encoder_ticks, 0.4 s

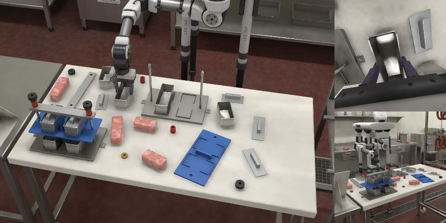R joints 95 95 -97 102 -87 82 4, 600 -355 843, -1 0 -100, 5 -100 0, 58. Torso joints 605. Base. Camera 2009 178 2140, -70 -16 -69, -22 98 -1
3130,3131,943,3213,1063,2984,2089,58,605,0,0,2048

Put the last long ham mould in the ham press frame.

3096,3168,986,3186,1112,3023,2102,46,606,0,0,2048
